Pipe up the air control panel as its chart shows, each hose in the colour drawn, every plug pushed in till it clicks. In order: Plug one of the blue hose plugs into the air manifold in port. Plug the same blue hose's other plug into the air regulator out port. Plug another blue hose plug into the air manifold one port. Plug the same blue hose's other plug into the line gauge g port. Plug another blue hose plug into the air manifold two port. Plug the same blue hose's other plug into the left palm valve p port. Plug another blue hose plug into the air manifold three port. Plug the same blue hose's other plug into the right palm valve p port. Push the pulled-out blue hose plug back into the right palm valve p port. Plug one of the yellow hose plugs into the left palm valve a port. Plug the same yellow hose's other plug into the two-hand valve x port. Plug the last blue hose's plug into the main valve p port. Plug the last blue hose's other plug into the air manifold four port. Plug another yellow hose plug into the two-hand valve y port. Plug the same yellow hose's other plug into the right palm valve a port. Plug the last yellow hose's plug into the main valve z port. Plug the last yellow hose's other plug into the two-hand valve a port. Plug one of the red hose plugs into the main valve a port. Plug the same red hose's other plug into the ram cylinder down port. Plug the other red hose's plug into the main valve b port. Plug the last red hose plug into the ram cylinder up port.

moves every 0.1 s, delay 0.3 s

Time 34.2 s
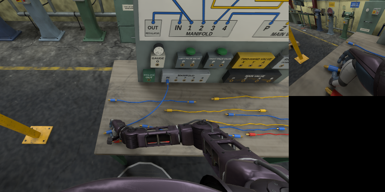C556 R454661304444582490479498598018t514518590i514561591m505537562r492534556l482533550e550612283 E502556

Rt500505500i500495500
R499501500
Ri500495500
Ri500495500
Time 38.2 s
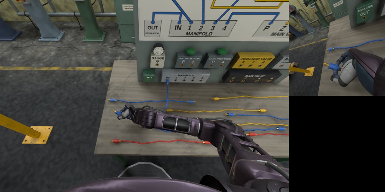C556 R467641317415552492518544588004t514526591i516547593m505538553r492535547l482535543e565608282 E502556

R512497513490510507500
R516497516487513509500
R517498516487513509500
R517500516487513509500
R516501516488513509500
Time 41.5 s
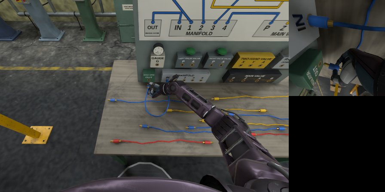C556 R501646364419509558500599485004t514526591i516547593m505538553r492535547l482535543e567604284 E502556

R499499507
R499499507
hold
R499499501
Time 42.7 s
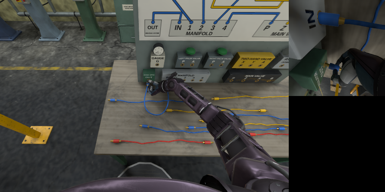C556 R501646368419509558500599484004t513526591i516547593m505538553r492535547l482535543e564603287 E502556

R503499507499501500500
R502499509498501500500
R501499509498500500500
R501498510497500500500
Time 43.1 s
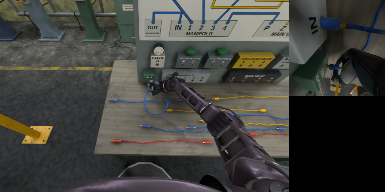C556 R502646369419509558500599485004t512526592i516547593m505538553r492535547l482535543e564603287 E502556

R501498511497501500500
R501499512497501500500
R501499511497501500500
hold
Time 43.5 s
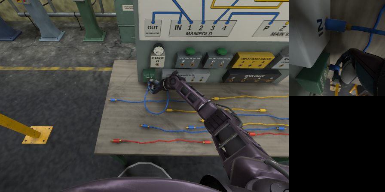C556 R502646372419510557500598482003t510526591i515547593m505538553r492535547l482535543e561602290 E502556

R501499508
hold
hold
R501500502504500500500
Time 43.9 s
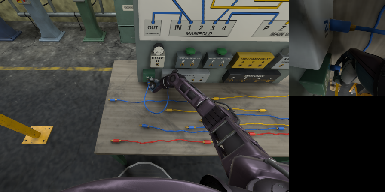C556 R503646373419513557500597478003t509527591i516547593m505538553r492535547l481535543e560601292 E502556

R501500496507500500500
R501500495
R501499495
hold
hold
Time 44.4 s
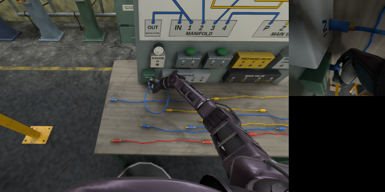C556 R503646372419510558500598482003t510526591i516547593m505538553r492535547l482535543e561602290 E502556

Rt507526483i506474478r499501500
Rt505519488i504481485m500499502r500500501l500500501
Rt503505496i500498495m500500505r500499503l500499502
Rt502494498i498512498m500499508r500498507l501498506
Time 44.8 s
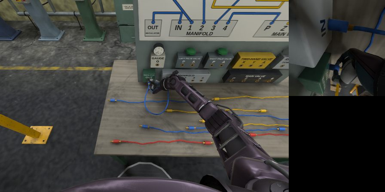C557 R502646371419509558500599483004t512526592i516547593m505538553r492535547l482535543e562602288 E502556

Rt502492499i499513498r500499505l500498504
Rt501491500i498512499m500500504l500499503
Rt500496500i499505500m500500502r500500502l500499503
Rt500499500i500500501
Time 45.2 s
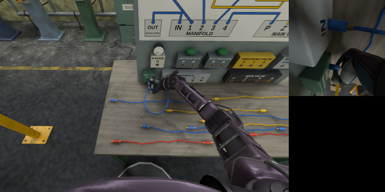C557 R503646371419509558500599484006t513525591i515551592m505537558r492534550l482534545e562602288 E502556

R500500499t500501500r500500502l500500503
R510498492501500499500
R520496484502498499500
R520492480504493499500l500500499
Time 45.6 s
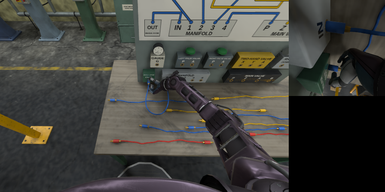C556 R503646371419509558500599483019t514517590i514561591m505537562r492534554l482532550e562603288 E502556

R512490479507488498500
R505489479509484497500e519494491
R502488479510483496500e517494494
R502486481510482496500
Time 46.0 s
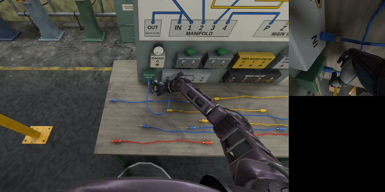C556 R509645366417509555501599486017t514518591i514560592m505536562r492534555l482533551e570603284 E502556

R502485482511482495500
R503484485512483496500
R503483487512483496500
R503482489512484496500
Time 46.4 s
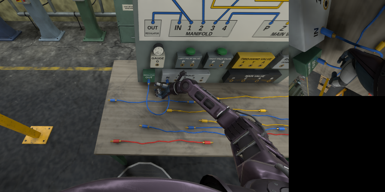C556 R510640357407508536508600500017t514518591i514560592m505536562r492534555l482533550e577601281 E502556

R505480491513484495500
R506479493514485495500
R507478494514485495500
R508479495514486495500
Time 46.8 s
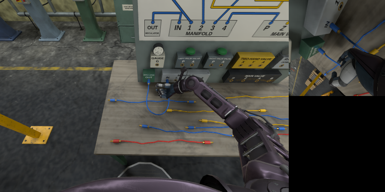C556 R512633351402509515512597519017t514518591i514560592m505536562r492534555l482533550e581598279 E502556

R511480495515486495500
R513483494516487495500
R514488493516488494500
R516493491516488494500
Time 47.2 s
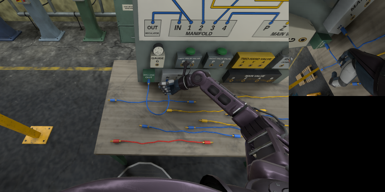C556 R515625348401515497513591539017t514518591i514560592m505536562r492534555l482533550e585594279 E502556

R517497491516489493500
R519503491517490493500
R519508490517491493500
R519513490517492492500
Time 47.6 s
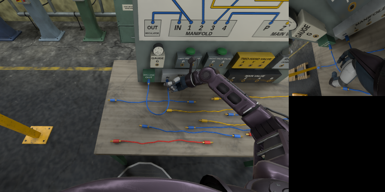C556 R521621346404525485511579561017t514518591i514560592m505536562r492534555l482533550e590591276 E502556

R518517491517492491500
R517520491517493491500
R516521491517493491500
R517522491517494490500
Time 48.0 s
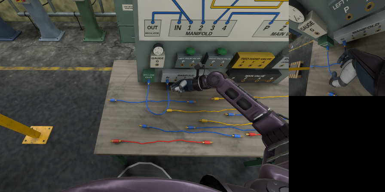C556 R529624342410539480509561578017t514518591i514560592m505536562r492534555l482533550e595590270 E502556

R517522492517494489500e508498484
R517522491517495488500
R516522491517495488500
R515522491516495488500
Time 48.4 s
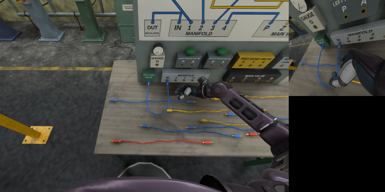C556 R536633339418555483507540592017t514518591i514560592m505536562r492534555l482533550e598591263 E502556

R513522491515496487500
R502525493515496486500
R490526495514496487500
R488518497509497491500
